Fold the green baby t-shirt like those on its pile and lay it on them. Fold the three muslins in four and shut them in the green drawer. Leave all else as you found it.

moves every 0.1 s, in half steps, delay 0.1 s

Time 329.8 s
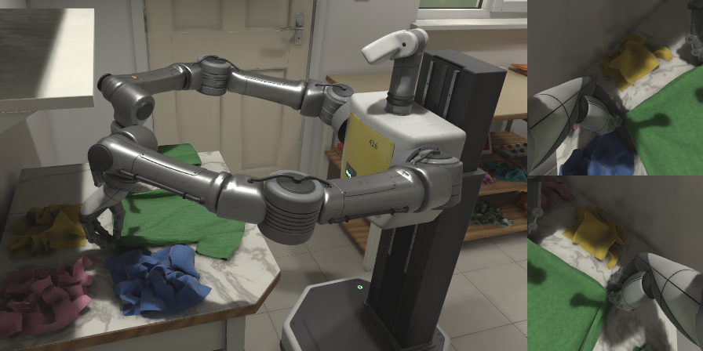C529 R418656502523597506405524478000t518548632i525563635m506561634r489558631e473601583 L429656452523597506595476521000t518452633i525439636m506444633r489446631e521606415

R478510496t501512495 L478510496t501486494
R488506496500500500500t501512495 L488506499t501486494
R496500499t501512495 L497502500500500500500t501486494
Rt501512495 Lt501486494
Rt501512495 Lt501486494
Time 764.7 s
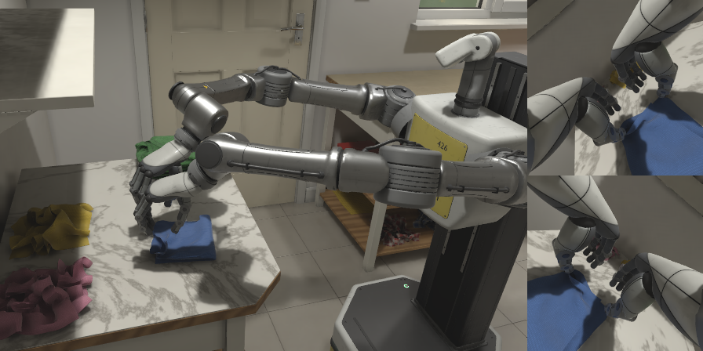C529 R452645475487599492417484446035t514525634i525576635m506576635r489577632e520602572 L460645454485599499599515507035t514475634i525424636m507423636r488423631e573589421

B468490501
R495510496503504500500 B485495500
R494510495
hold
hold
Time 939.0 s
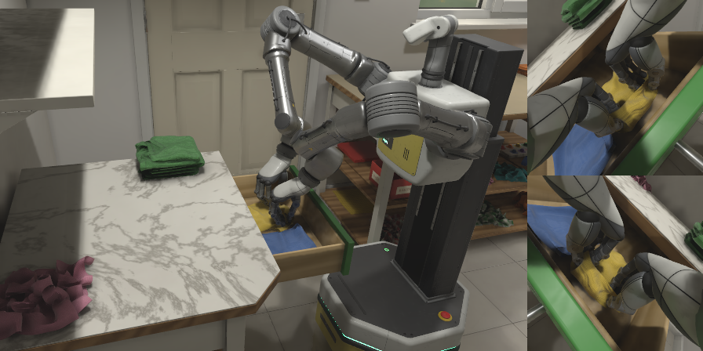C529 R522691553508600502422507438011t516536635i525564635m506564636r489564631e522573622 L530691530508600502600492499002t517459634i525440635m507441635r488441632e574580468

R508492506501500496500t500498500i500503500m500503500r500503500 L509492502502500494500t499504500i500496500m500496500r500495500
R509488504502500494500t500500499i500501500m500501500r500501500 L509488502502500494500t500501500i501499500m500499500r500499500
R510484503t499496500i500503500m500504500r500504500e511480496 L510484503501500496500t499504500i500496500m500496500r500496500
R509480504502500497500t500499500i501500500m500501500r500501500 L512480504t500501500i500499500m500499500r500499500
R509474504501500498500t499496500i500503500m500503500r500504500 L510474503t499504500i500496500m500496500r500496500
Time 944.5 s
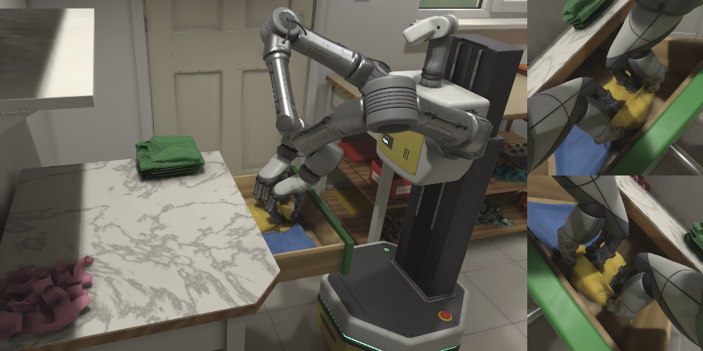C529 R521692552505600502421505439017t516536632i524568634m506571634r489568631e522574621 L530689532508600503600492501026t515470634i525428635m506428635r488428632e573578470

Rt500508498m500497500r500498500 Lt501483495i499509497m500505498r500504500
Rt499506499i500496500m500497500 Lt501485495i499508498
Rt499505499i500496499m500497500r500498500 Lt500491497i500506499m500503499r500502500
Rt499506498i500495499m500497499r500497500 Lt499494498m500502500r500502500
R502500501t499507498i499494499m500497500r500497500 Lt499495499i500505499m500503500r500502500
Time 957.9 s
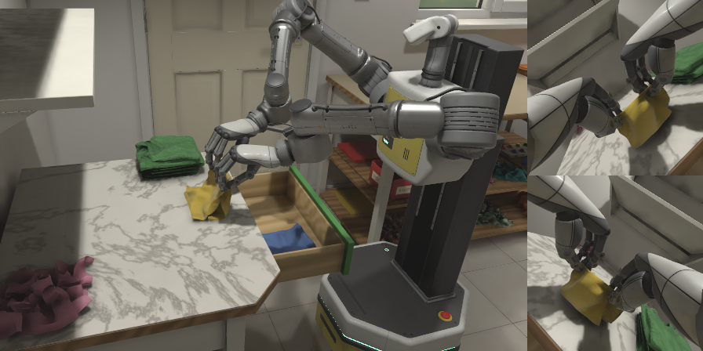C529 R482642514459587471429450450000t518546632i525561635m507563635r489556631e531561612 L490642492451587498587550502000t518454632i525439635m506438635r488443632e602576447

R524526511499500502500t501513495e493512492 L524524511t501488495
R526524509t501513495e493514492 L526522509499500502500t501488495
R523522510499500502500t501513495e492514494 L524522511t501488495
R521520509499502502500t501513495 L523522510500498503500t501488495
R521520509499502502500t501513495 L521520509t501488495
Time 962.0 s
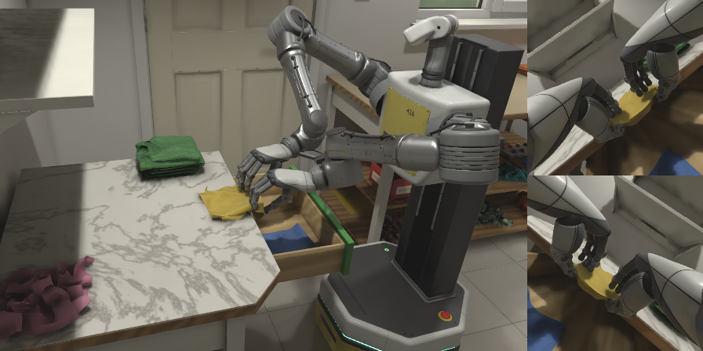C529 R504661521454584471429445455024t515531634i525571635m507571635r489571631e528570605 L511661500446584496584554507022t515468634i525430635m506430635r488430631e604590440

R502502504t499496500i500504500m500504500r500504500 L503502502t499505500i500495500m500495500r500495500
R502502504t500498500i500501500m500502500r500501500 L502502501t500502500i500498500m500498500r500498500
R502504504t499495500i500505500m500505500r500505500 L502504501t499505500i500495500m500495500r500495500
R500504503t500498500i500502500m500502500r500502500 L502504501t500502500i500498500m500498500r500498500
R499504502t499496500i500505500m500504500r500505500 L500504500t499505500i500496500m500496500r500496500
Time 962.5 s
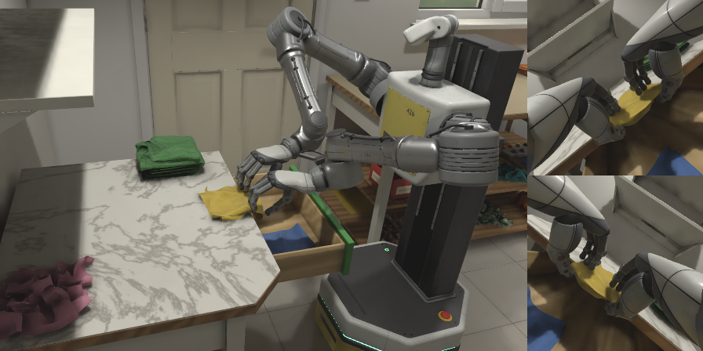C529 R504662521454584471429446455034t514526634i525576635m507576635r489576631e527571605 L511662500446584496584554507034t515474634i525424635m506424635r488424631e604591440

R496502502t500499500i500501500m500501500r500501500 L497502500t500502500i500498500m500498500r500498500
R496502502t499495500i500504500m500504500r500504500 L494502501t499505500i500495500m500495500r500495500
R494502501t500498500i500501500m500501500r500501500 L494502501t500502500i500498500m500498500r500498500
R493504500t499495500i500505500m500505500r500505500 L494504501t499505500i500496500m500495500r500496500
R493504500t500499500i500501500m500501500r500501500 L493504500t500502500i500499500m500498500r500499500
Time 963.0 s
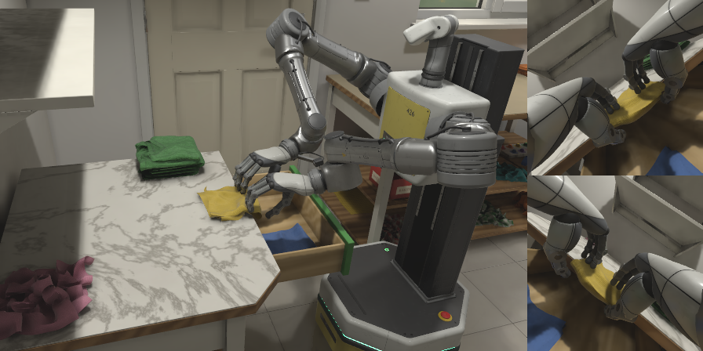C529 R503663521454584471429446455042t514522634i525580635m507580635r489580631e527572605 L510663499446584496584554507043t514478634i525420635m506420635r488419631e603592440

R490504500t499496500i500504500m500504500r500504500 L490504500t499505500i500495500m500495500r500495500
R487502500t500499500i500501500m500501500r500501500 L488502499t500502500i500498500m500499500r500498500
R487502500t499495500i500505500m500505500r500505500 L488502499t499505500i500495500m500496500r500495500
R490502500t499493500i500507500m500507500r500507500 L488502499t499507500i500493500m500494500r500493500
R493502500t499492500i500508500m500508500r500508500 L493502500m500493500
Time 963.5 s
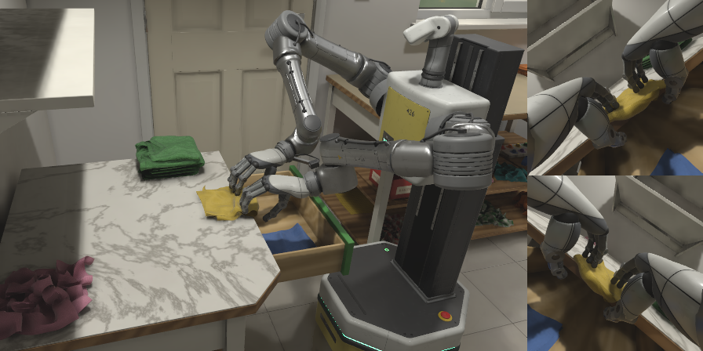C529 R500664520454584471429446455050t513518634i525584635m507584636r489584631e526573605 L507664498446584496584554507052t513483634i525415635m506415635r488415631e601593441

Ri500505500m500505500 L497500500
R499498502
R500498503
L500498503
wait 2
R499498502496502505500i500498500m500498500r500498500 Lt500498500i500502500m500502500r500502500e500512497
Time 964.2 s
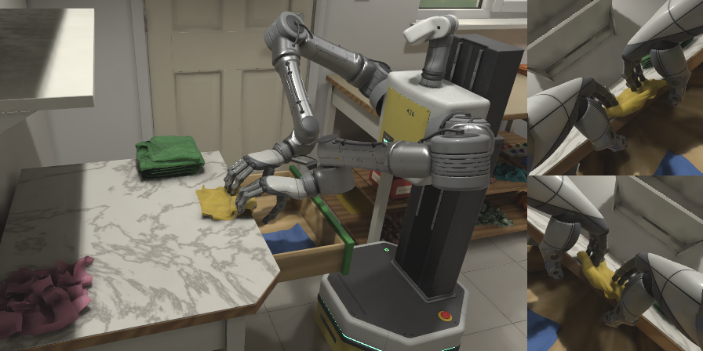C529 R499665520454584471429446455065t512510634i525591635m507592636r489592631e526574605 L506665498446584496584554507064t512489634i525409635m506409635r488408631e601593441

R497500500493502510500t501503500i500496500m500496500r500495500 L502498501499498502500t500496500m500501500r500505500
R498500499493500510500i500495500m500495500 L502500501t501490499i500505500m500502500r500506500
R498500499494500508500i500495500m500495500r500495500 L504498505t500497500i500502500m500502500r500502500
R498498499494500508500t501503500 L507496508t501497500i500505500m500505500r500503500
R498498499497500508500t501504500i500496500m500496500r500496500 L511494509t500498500i500505500m500505500r500505500
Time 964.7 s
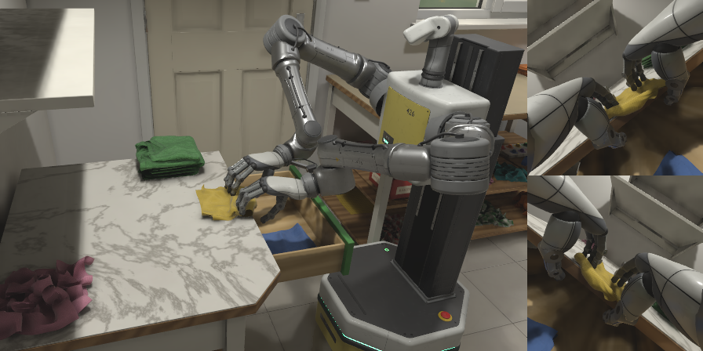C529 R497665519449580467432440458058t512513634i525586635m507587636r489587631e525577604 L506665498446584495583555507055t513482634i525413635m506411635r488413631e601595440

R498496499498500506500i500496500m500496500r500496500 L509494504t501496500i500505500m500505500
Rt501504500i500495500m500495500r500495500 L505494504i500505500m500505500r500505500
R500496500t501505500i500496500m500496500r500496500 L500494503t501497500i500505500m500505500r500505500
R500494500i500495500m500496500r500496500 L498492503t501497500i500505500m500505500r500505500
R501492498501500498500t501505500i500496500m500496500r500496500 L496492499t501496500i500505500m500505500r500505500
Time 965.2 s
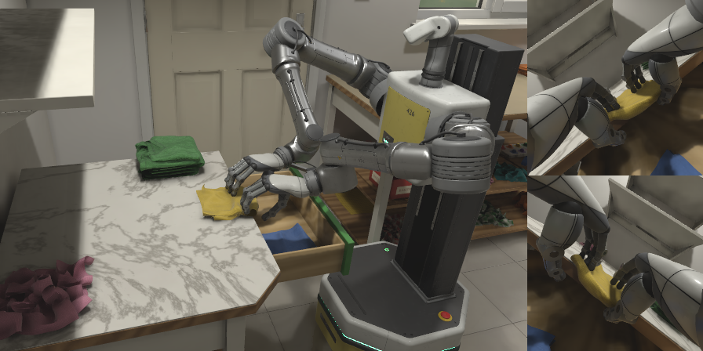C529 R497665519446577466435436459045t513518634i525580635m507580636r489581631e525578603 L507664499445584495583555507044t514479634i525420635m506419635r488420631e601594440

R501492498501500496500t501505500i500495500m500495500r500495500 L496492499i500505500m500505500r500505500
R502492501501500496500t501505500i500496500m500495500r500495500 L494492501t501496500i500505500m500505500r500504500
R503492502502500497500t501505500i500495500m500495500r500495500 L493492502t501496500i500505500m500505500r500505500
R505492504502500497500t501505500i500496500m500496500r500496500 L494492501i500505500m500505500r500504500
R506492502502500497500t501505500i500495500m500495500r500495500 L499494502t501495500i500505500m500505500r500505500
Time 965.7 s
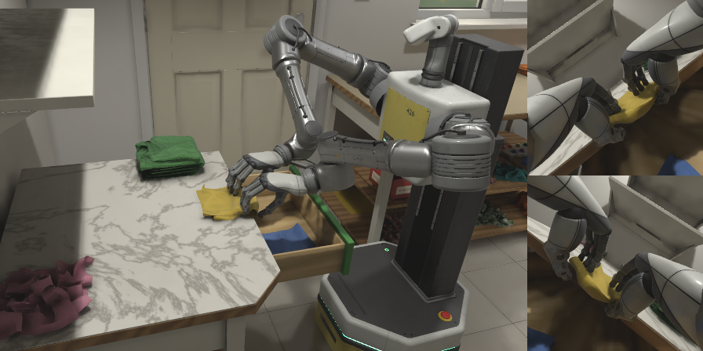C529 R497663518448579467433438458031t514525634i525573635m507573636r489574631e525576603 L506663499445584495583555507031t515474634i525428636m506426635r488428631e601593441

R506492502502500497500t501505500i500496500m500496500r500496500 L500494503i500504500m500505500r500504500
R506492502502500497500t501505500i500495500m500495500r500495500 L500494503t501495500i500504500m500505500r500504500
R506492502502500497500t501505500i500496500m500496500r500496500 L500494503i500504500m500505500r500504500
R506494502501500496500t501505500i500495500m500495500r500495500 L503494502t501495500i500505500m500505500r500505500
R505496504501500496500t501505500i500496500m500496500r500496500 Li500504500m500505500
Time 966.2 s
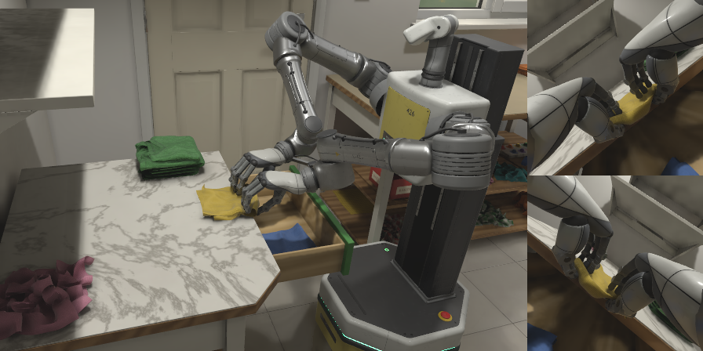C529 R498662518450581469431441457017t516533634i525566636m507566636r489567631e526574604 L505662499446584495583555507017t516468634i525435636m506434635r488434631e601593441

R503496502502500497500t501505500i500495500m500495500r500495500 L503496502t501496500i500504500m500505500r500504500
R503494502504500495500t501505500i500494500m500494500r500494500e506490499 Lt501496500i500506500m500505500r500505500
Rt501505500i500494500m500494500r500494500e506490499 L505498504i500506500m500505500r500505500
Rt501505500i500494500m500494500r500494500 Lt501496501i500506500m500506500r500506500
R502498504501500498500t501506500i500493499m500493499r500494500 L502498504t501495500i500507498m500506499r500506500
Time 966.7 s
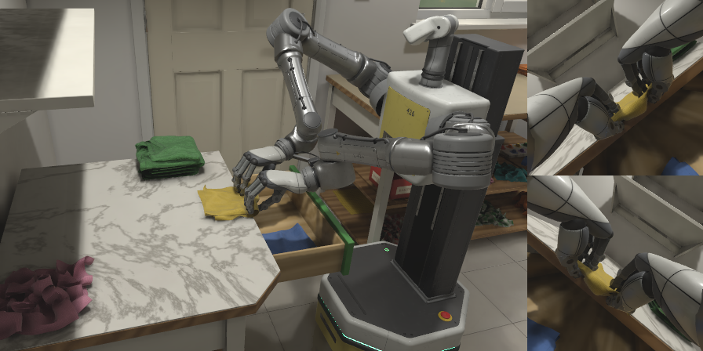C529 R499661518453583471429445456002t517540635i525558636m507558636r489558632e528571604 L506661499445584495583555507005t516463634i525442636m506441636r488442632e602593441

Rt501507499i500493498m500493498r500494500 Lt501493500m500507499r500506500
Rt501505499i499495499m500496498 Lt501492498i499505499m500504498
Rt502513496i498492497m499494497 Lt502485496i498507498m500506497
Rt502519494i497489496m499493497 Lt503478493i497511496m499508496
Rt503524491i496488495m499492496 Lt503477492i496512495m499509496
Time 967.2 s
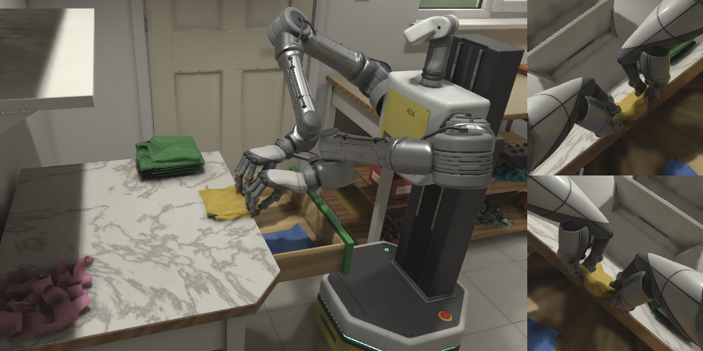C529 R499661519454584471429446455000t516539636i526554636m507556636r489551632e528571605 L506661499445584495583555507003t516462636i526445636m507443637r488448632e601592441

Rt503524491m499492496 Lt503477492i496512495
Rt503524491 Lt503478492
Rt503523492i498487495 Lt503478492
Rt503523492 Lt503478492
R500498503t503523492 L502500501t502478492
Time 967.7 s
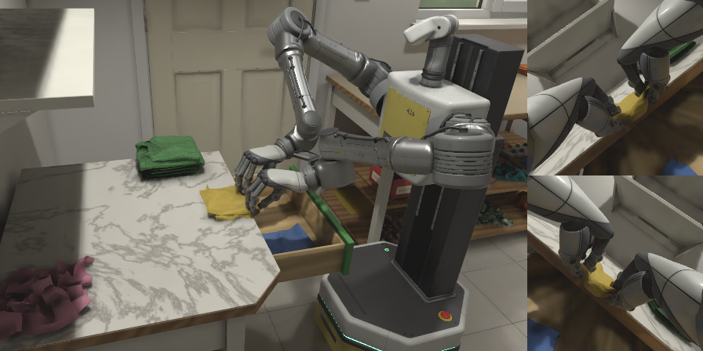C529 R499661519454584471429445455000t517540636i525555636m506555636r489551632e528571605 L506661499445583495583555507001t517461635i525446636m507442637r488448632e601592441

R502494501t503523492 L502496501t502478492
R502488501t503523491 L502488501t502478492
R503480502t503523491 L503480500500502500500t502478492
R504472505500498500500t503523491 L504472501t502478492
R504466505t503523492 L506466502501500498500t502479492
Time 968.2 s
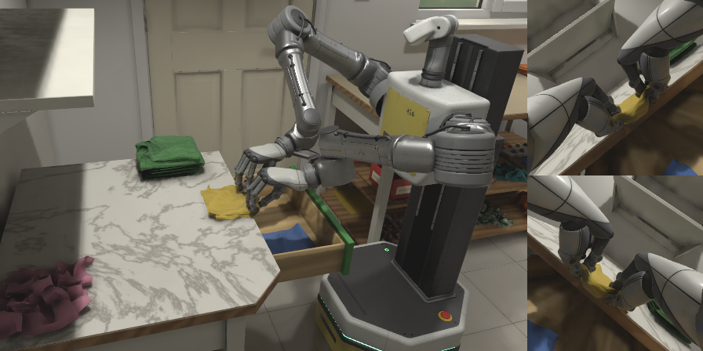C529 R500658519454584471429446455000t517540635i527553636m506555636r489551632e529568606 L506658499445584495583555506000t517461635i525446636m506444637r488448632e604590440

R504464505t503524492 L505464504t502479492
R504462505t503524492 L503464502t502479492
R505460506t503524492 L504462505500502497500t502478492
R504460511501500498500t503523491 L504458508t502478492
R503458515502500497500t503523491 L504458511500500497500t502478492
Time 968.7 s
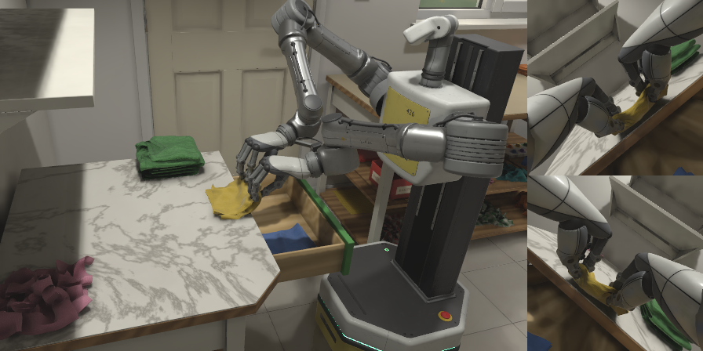C529 R500650519454584471429446455000t517540636i527554636m506555636r489551632e531563609 L507650499446584496584554507000t517461635i525446636m506444637r488448632e606586441

R503458515t503523491 L505458514500500497500t502478492
R504458518502500497500t503523492 L505458514500500497500t502478492
R504458518t503524492 L505458516501500496500t502478492
R504458521501500496500t503524492e518470529 L505458516t502478492
R504458521501500496500t503523492e520470530 L504456518501500496500t502478492
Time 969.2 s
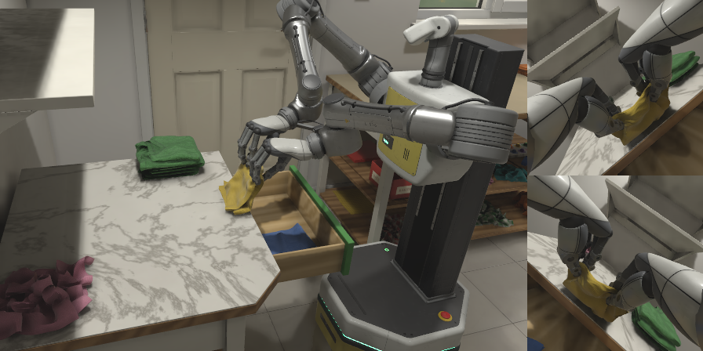C529 R501640523456586472428448454000t517540636i527554636m506555636r489551632e535556617 L508640503449586497586551507000t517461635i525446636m506444637r488448632e608579443

R505456524502500497500t503523491e517472533 L504458521499500494500t502478492
R503458525502500497500t503523491 L503460525499500494500t502479492
R503466530504500495500t503523491 L504466528t502478492
R503476532t503523492 L503474530500500497500t502478493
R503484535t503524492 L504484534500500497500t502478493
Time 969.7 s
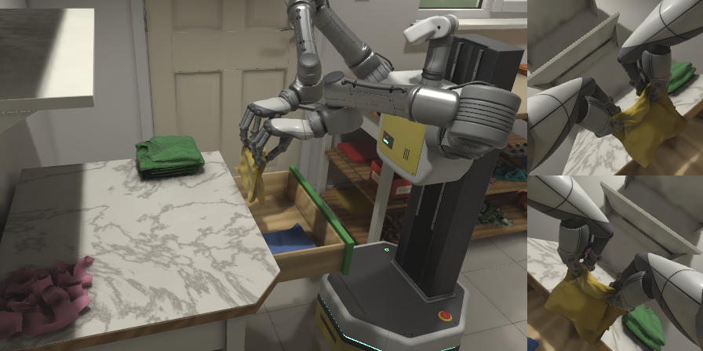C529 R502630528460588474426452453000t517540636i527554636m506555636r489551632e539548625 L509630508452588497587548507000t517461635i525446636m506444637r488448632e608573446

R504492538t503524492 L506492535t502478492e477484520
R506496542t503523492 L507496540t502479492
R506496542t503523491 L507498540t502479492
R504498538t503523491 L505500536t502479492
R501504531t503523491 L501504528t502479492
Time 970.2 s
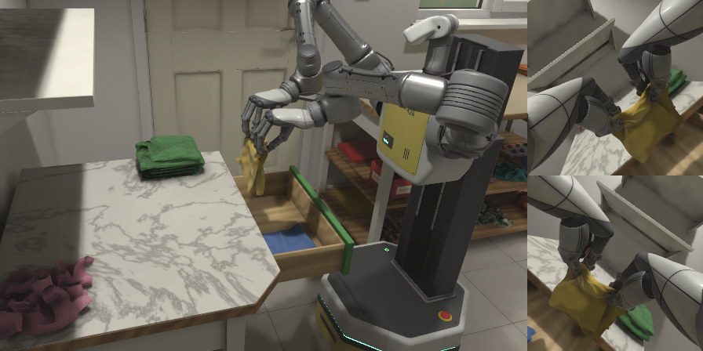C529 R503628537460588474426452453000t517540636i527554636m506555636r489551632e541546635 L510628517453588497588547507000t517461635i525445636m506444637r488448632e603569451

R499516524t503523492 L499518524t502479493
R497532520t503523492 L498532519499500502500t502479493
R497542518499500502500t503524492e480524497 L498544516t502479493
R498546516t503524492e476526492 L499548512500500503500t502479492
R500544510t503523492e475528486 L501544508t502479492
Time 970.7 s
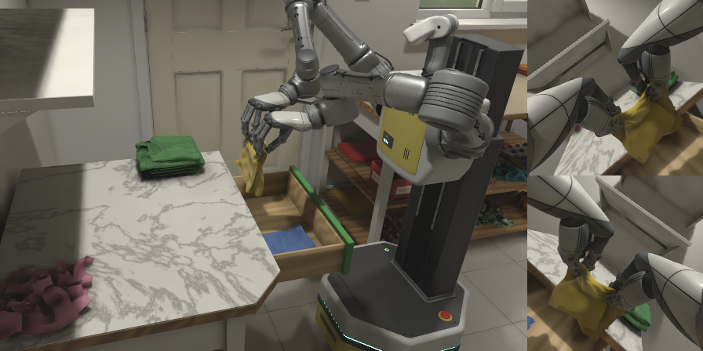C529 R502633543460588474426452453000t517540636i527554636m506555636r489551632e538549638 L509633523453588497588548507000t517461635i525445636m506444637r488448632e595571454

R499542504500500503500t503523491e475528483 L499542504t502479492
R496540502t503523491e476530482 L497540500499500502500t502479493
R494538501499500502500t503523491e475530483 L496540499t502479493
R493536500t503523492e477530485 L494536498499500502500t502479493
R491532498499500502500t503524492 L491534498t502479492
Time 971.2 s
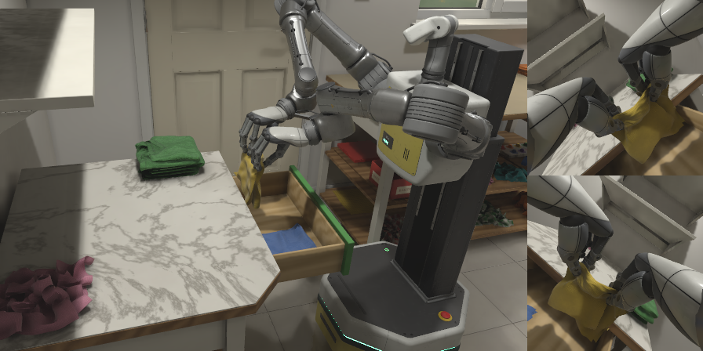C529 R501644544459587473427451453000t517540636i527554636m506555636r489551632e532556635 L508644524451587497587549507000t517461635i525445636m506444637r488448632e589577455

R491528498t503524492 L490528497500500503500t502479492
R491524498499500502500t503524492 L491524496t502479492
R490520497499500502500t503523491 L491520496500500503500t502479493
R488516496t503523491 L488518496t502479493
R488514496499500502500t503523491 L488516496499500502500t502479493
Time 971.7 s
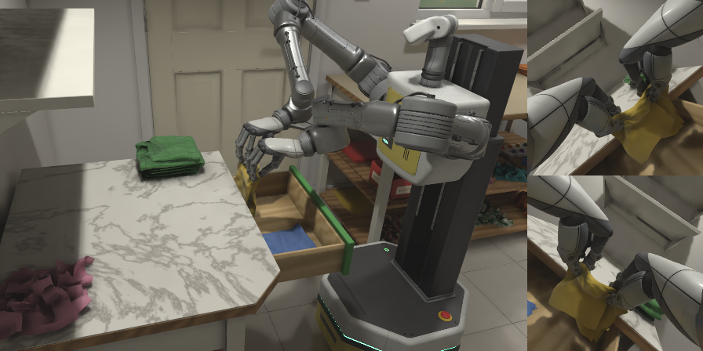C529 R498651543458586473427450454000t517540636i527554636m506555636r489551632e528562632 L505651523450587497586550507000t517461635i525445636m506444637r488448632e586582455

R488510496t503523491 L488512496t502479492
R491506498499500502500t503524492 L492508497499500502500t502479492
Rt503524492 L497502498t502479492
R499498502t503524492 Lt502479493
Rt503523491 Lt502479493
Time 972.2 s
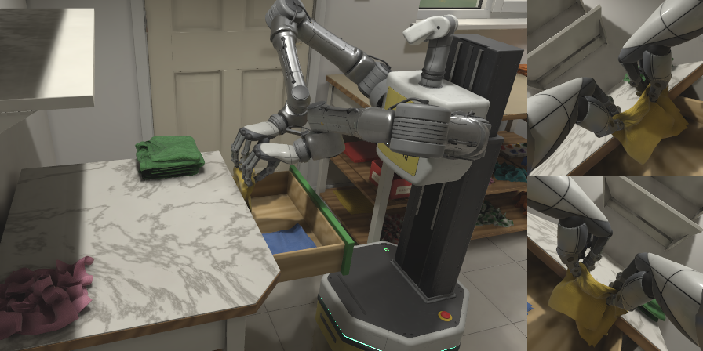C529 R496654542457586472427449454000t517540636i527554636m506555636r489551632e526565631 L503654522449586497586551506000t517461635i525445636m506444637r488448632e585585455

Rt503523491 Lt502479493
Rt503523491 Lt502479492
Rt503524492 Lt502479492
R502498501t503524492 Lt502479492
Rt503524492 Lt502479493
Rt503523491 Lt502479493
Rt503523491 Lt502479493
Rt503523491 Lt502479492
R499498502t503524491 L500500500t502479492
R497500500t503524492 L497500498t502479492
R493502500t503524492 L494504495t502479493e496498505
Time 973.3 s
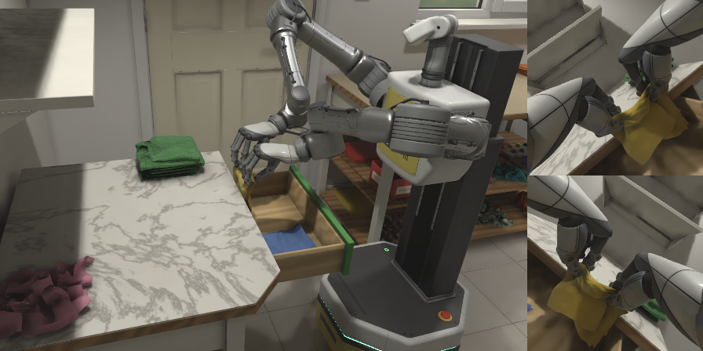C529 R495654542457586472427449454000t517540636i527554636m506555636r489551632e526565631 L502654522449586497586551506000t517461635i525445636m506444637r488448632e585585455

R491506498500500503500t503524492 L492506494499498502500t502479493e494500505
R490508500t503523491 L491508496t502479493e492512501
R492510501t503523491 L492512494t502479492e494514498
R494512501t503523491 L495512496t502479492
R498514503501500498500t503523491 L500512497t502479492
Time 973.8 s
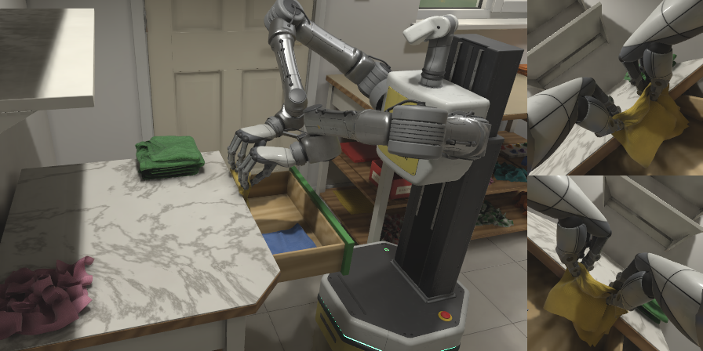C529 R493656541456585472428448454000t517540636i527554636m506555636r489551632e525566630 L500656521449586496585552507000t517461635i525445636m506444637r488448632e583586455

R504514505502500497500t503524492 L506514499500500497500t502479493
R510514507502500497500t503524492 L512516501499500494500t502479493
R516514509504500495500t503524492 L518516503499500494500t502479493
R519516512504500495500t503523491 L519516505499500494500t502479493
R520516510504500495500t503523491 L521516506500500493500t502479492
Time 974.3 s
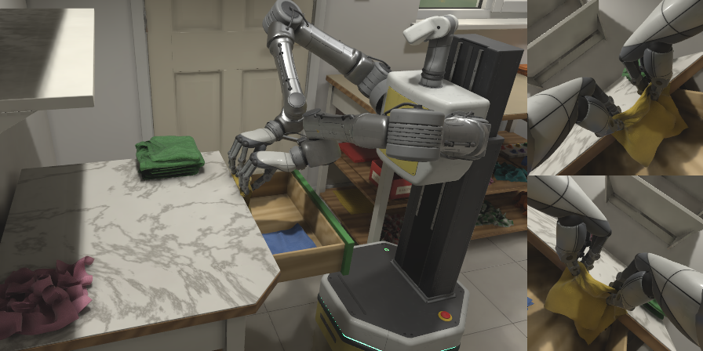C529 R494660542458587473427451453000t517540636i527554636m506555636r489551632e524568630 L501660521451587496587549507000t517461635i526445636m506444637r488448632e583587455

R520518510505500494500t503523491 L521518506500500493500t502479492
R520516510505500494500t503523491e502498491 L521518506500500493500t502479492
R520516510505500494500t503523492 L521516506500498490500t502479493
R520516510505500494500t503523492 L522516504500498490500t502479493
R520518510506500492500t503523492 L521516506499500492500t502479493
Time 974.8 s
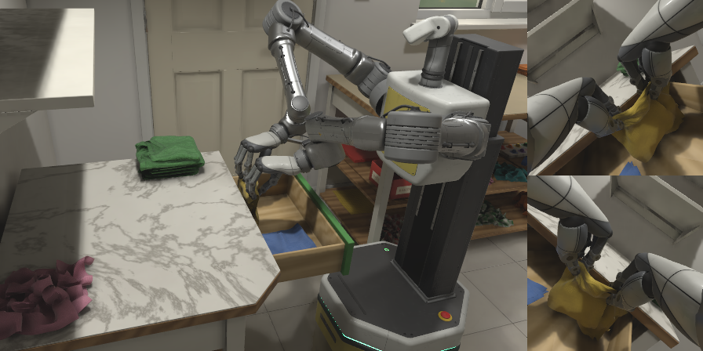C529 R500665544463590477424457452000t517540636i527554636m506555636r489551632e524569627 L507665523457590497590543508000t517461635i526445636m506444637r488448632e582588456

R520520510506500492500t503523492 L521520506499500492500t502479493
R520520510506500492500t503523492 L521520506500500490500t502479492
R520522510507498490500t503523492 L521522506501500488500t502479492
R520524510507498490500t503523492 L520524507501500488500t502479492
R520526510507500490500t503523492 L520524507501500488500t502479493
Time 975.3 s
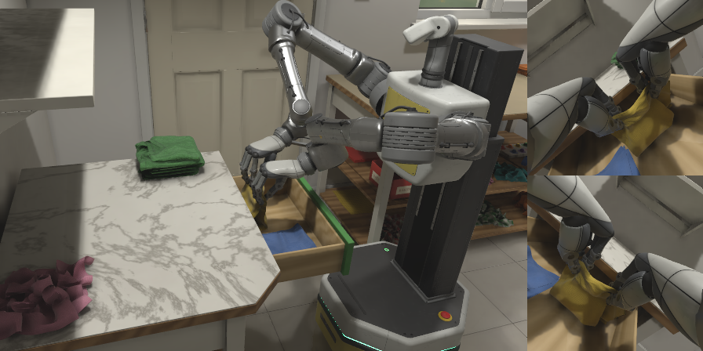C529 R504670545469593481422464450000t517540636i527554636m506555636r489551632e524569626 L511670524464593497593536508000t517460635i526445636m506444637r488448632e581589456

R518526509506500489500t503523492 L521524506500500487500t502479493
R518524509506500489500t503523492 L521524506500502487500t502479493
R518524509507500490500t503523492 L521526506500502487500t502479492
R520526510507500490500t503523492 L519526505501500488500t502479492
R518526509509500489500t503523491 L519526505501500488500t502479492
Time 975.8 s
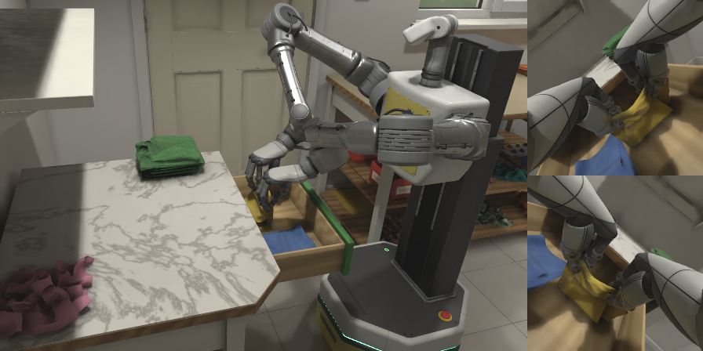C529 R509676547477596486419473448000t517540636i527554636m506555636r489551632e523571624 L516677526474596498596526508000t517460635i526445636m506444637r488448632e579591457

R518526509507500488500t503523491 L518526506500500487500t502479493
R517524508507500488500t503523492 L518526506501500486500t502479493
R517524511509500489500t503523492 L518524506501500486500t502479493e490502510
R518524509509500489500t503523492 L519522505500500487500t502479492
R518522509509502489500t503523492e501504483 L520520507498498486500t502479492
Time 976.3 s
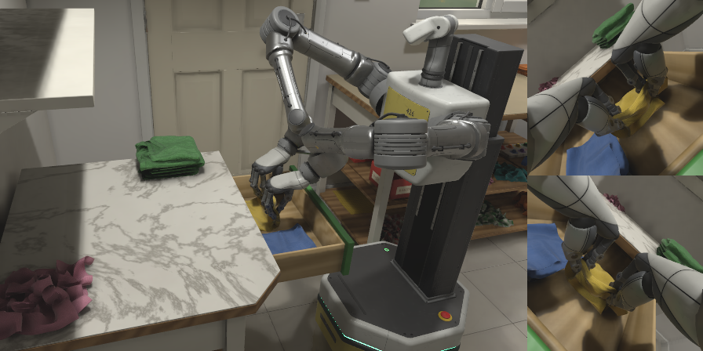C529 R514684549488599492417486446000t517540636i527554636m506555636r489551632e522574622 L521684528485599500599515507000t517460635i526445636m506444637r488449632e577593458

R518520509509502489500t503523492e503500482 L520520507499498484500t502479492
R518518506510502490500t503523492e502502481 L518520506499498484500t502479492
R518518506510502490500t503523492e502504481 L518518506498498486500t502479492m500508496
R518518506510502490500t503523492 L516516505498496486500t502479492
R515514507510504493500t503523492 L515516507497496488500t502479493
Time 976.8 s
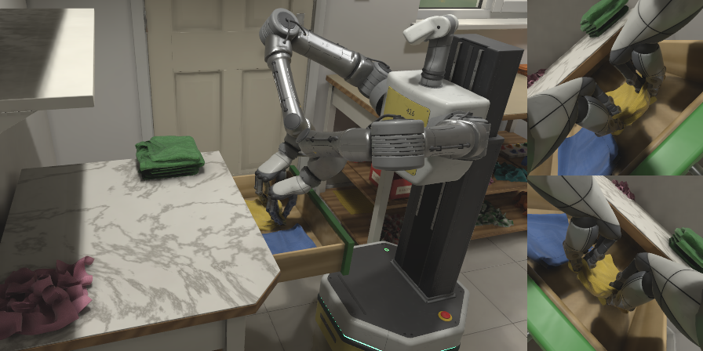C529 R518689550498600496417496445000t517540636i527554636m506555636r489551632e521575621 L526689529495600502600504507000t517460635i526444636m507445636r488448632e576594458

R512510507511504496500t503523492 L512510504496496489500t502479493
R508506503511506499500t503523492 L510508503t502479493
R505504504t503524492 L504504501494496495500t502479492
Rt503524492 Lt502479492
Rt503524492 L502500501t502479492
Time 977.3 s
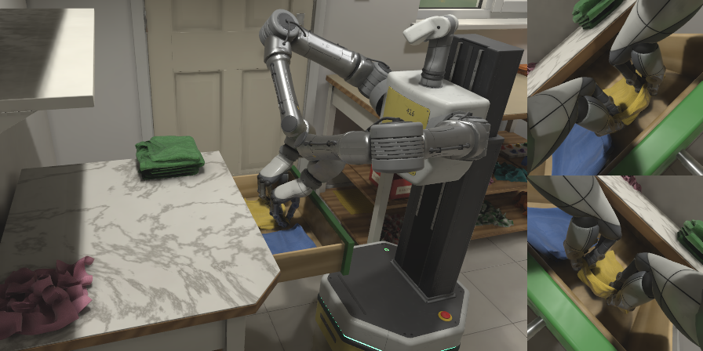C529 R521691551503600499417502445000t517540636i527554636m506554636r489551632e521575620 L528691530501600504600498506000t517460635i526444636m507446636r488449632e576596458

Rt503524492 Lt502479493
Rt503524492m500492497 Lt502479493
Rt503524491 Lt502479493
R502502501506504502500t503524491 L502500501491494496500t502479492
R503500502t502521493i496490496m499494497r500502500 L504500501t502482494i497511496m499504498r500499500
R505500504509506502500t502515496i497494498m499496498 L504500501491494496500t502487496i498506497m499502498r500497499
R506500505t501506498i498501499m499502499r500506500 L506498499488494496500t501496499i499498499m499496500r500492500
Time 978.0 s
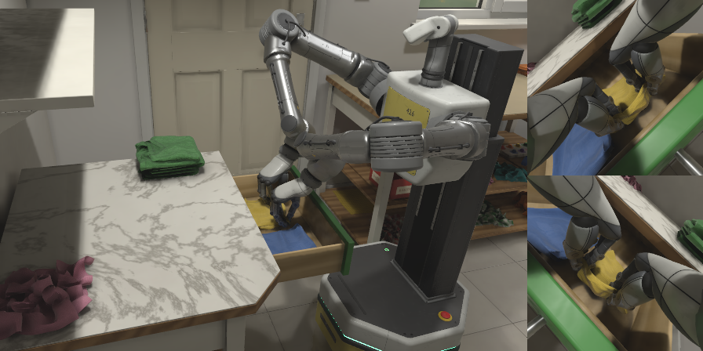C529 R522691552504600498417502444000t517539636i526555636m507554636r489552632e521575621 L529691530502600504600497506000t517461635i526444636m507445636r488447632e576595458

R506498505510508503500t501505498i499502500m500501499r500502500 L507498500488492496500t501497499i499498499m499498499r500496500
R506498505t501505498i499502499m500503499r500504500 L508498503488492496500i500493501m500496500r500495500
R506496505512508501500t501506498i499502498m500500499r500501500 L508498503489492494500t501495499i500497499m500499500r500500499
R506496505t501504498i499505498m500504500r500504500 L507498500489492491500t501496498i500493497m500496500r500497500
R508496503513506500500t501505498i500505497m500502500r500501500 L507496500t501496499i501491499m500499500r501500500
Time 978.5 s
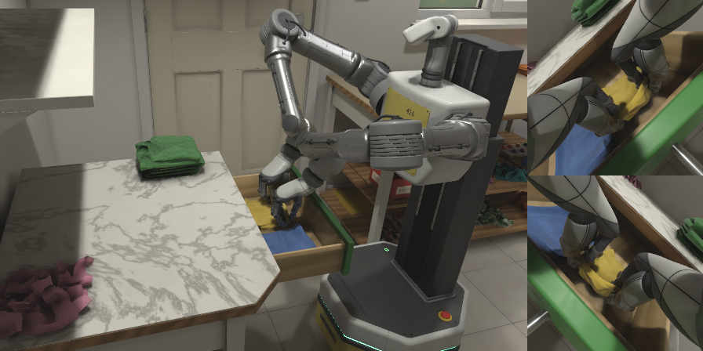C529 R523691553505600500416504445000t517542635i525559636m507558635r489557632e522574621 L531691530505600502600495508003t517459635i525440636m506440635r488441631e576594459

R508496503511506499500t500501498i500507498m500504499r500504500 L506496502490494493500t500500499i500490499m500496500r500497500
R506494502511506499500t500498499i500506499m500504499r500504500 L506494502493494492500t500503500i500496500m500496500r500497500
R506488502510506497500t499493500i500506500m500507500r500507500 L503490502494494491500t499507500m500493499r500493500
R506482502510504497500t499493501i500501502m500504501 L503482502494496491500t499505501i500504501m500498500r500496500
R506476502508504499500t498491501i500502502m500505501r500507500 L502476504t499506500i500500501m500497500r500494500
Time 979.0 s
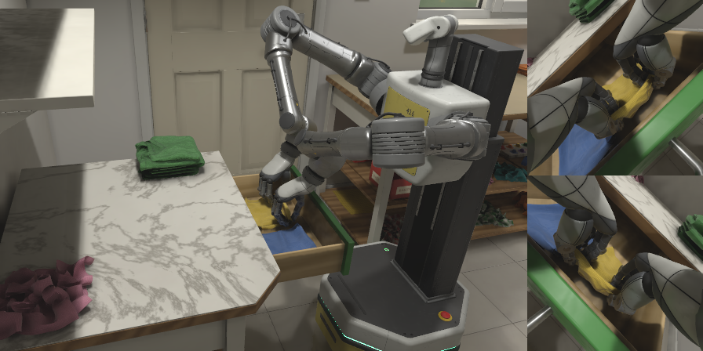C529 R524689554508600502416508446010t517540633i525568634m507565635r489563632e522573621 L532690530509600503599491508013t517462634i525432635m506434635r489436631e577593459

R506472499t499495501i500500501m500502500r500504500 L504472505i500501500m500500501r500498500
R507468498505504504500t499493501i500504500m500505500r500506500 L504468505493494500500t499505500i500496500m500496500r500495500
R504464498505504506500t500499500i501500500m500501500r500501500 L502464504492494501500t500501500i500499500m500499500r500499500
R501456498504504508500t499496500i500503500m500503500r500503500 L498456503491496506500t499503500i500497500m500497500r500497500
R500448497504504511500t500499500i500499500m499500500r500501500e527458491 L495448504490496507500t500501500i499500500m500499500r500499500
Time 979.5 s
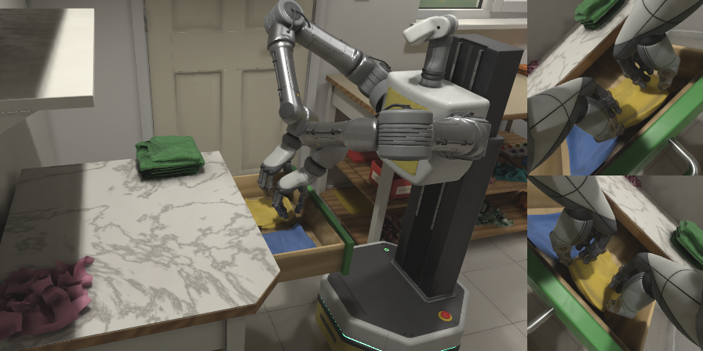C529 R524682555508600502416508446021t516532634i525570635m507570635r489570632e525567624 L533682530508600502599492508020t516467634i525431636m506431635r489431631e579589458

R492442497503504512500t499496500i500504500m500504500r500504500e530456493 L490444500490496507500t499504500i500496500m500496500r500496500
R488440496503504512500t500499500i500501500m500501500r500501500 L487440497490496507500t500501500i500499500m500499500r500499500
R484440495503504512500t499497500i500504500m500504500r500503500 L484438495490496507500t499504500i500496500m500497500r500497500
R479438494500504513500t500499500i500501500m500501500r500500499 L480438493491496508500t500501500i500500499m500501500r500499500
R475438493500504513500t499496500i500504500m500504500r500504500 L474436488493496512500t499504500i500497500m500497500r500496500e518462506
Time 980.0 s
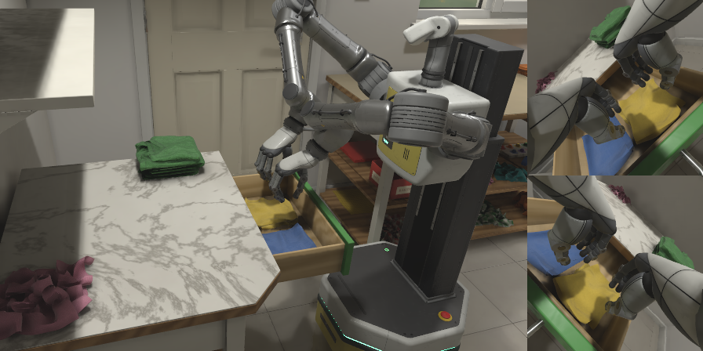C529 R521668554499600500416499446028t515529634i525573635m506573635r489573632e531558629 L529668528500600499600500508027t515471634i525428636m507428635r489427631e584581458

R469438491499504512500t500499500i499500500m501500500r500501500 L471436483493496512500t500501500i500499500m500499500r500499500
R460436490496502512500t499497500i500503500m500503500r500504500 L465436476496498512500t499503500i500496500m500496500r500497500
R454438490496500512500t500499500i500501500m500501500r500501500e517480521 L461436472497500510500t500501500i500499500m500499500r501500500
R452442491494500511500t500497500i500503500m500503500r500503500e514484518 L457440470499500512500t499503500i500497500m500496500r500497500
R454446490494500511500 L461444472499500512500
